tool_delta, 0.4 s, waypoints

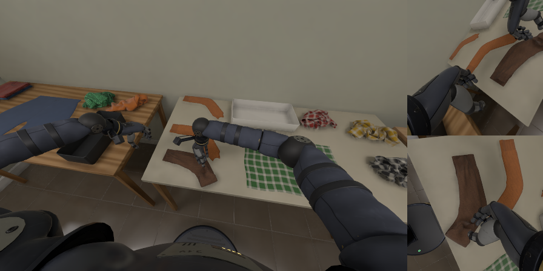R -9 592 322, 24 82 -53, -34 58 74, 22, tips 15 28 124, 21 65 125, 4 65 125, -13 66 121, -28 67 109. L -289 511 389, 0 100 0, -61 0 -79, 50, tips 15 -14 124, 21 -79 126, 4 -79 125, -13 -79 122, -28 -82 109. Base. Head 8 50. Camera 1474, 0 77 64, 100 0 0

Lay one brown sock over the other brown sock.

R498478510471501502510t500494500i500506500m500506500r500505500l500506500 L500500500500500500501t500500500i500500500m500500500l500500500 B500500500 E500500
